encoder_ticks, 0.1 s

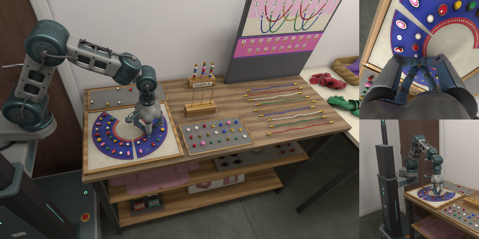R joints 99 -2 25 99 -1 55 -88, -14 -563 59, 1 0 -100, 99 -15 1, 10, tips 0 -15 157, 15 0 157, 0 14 158, -14 0 157. Torso joints 541. Base. Camera -612 -480 787, 63 -23 -74, -26 -96 7
3176,2027,2337,3177,2036,2677,1048,10,0,-15,157,15,0,157,0,14,158,-14,0,157,541,0,0,2048

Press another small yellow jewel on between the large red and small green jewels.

3191,2020,2345,3183,2050,2662,983,7,0,-13,157,13,0,157,0,11,157,-13,0,157,540,0,0,2048
